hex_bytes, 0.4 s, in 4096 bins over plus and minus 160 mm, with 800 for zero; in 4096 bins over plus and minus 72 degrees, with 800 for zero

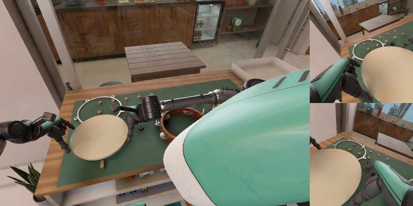R -115 500 446, -32 94 -8, -23 0 97, 66, tips 15 -9 124, 15 100 126, 7 44 74, -10 40 66, -22 39 60. L -330 498 398, 34 94 7, 22 0 -98, 67, tips 15 9 124, 15 -103 125, 7 -44 74, -10 -40 66, -21 -39 60. Base. Camera 569, -1 64 77, 100 1 0

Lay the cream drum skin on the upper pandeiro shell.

89580187A8008008004FB8008008008008008008008008008008008008008008008A080587A7FC8037FE4CF800800800800800800800800800800800800800800800800800800
